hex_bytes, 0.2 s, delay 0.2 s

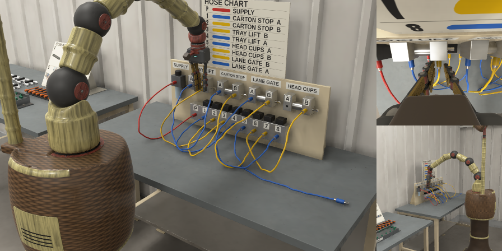R 47 574 1841, 6 99 8, 79 0 -61, 25. Base. Camera 805, -1 38 92, 100 2 0

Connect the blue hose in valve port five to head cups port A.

68E98B7587F080A86FCEC800800800
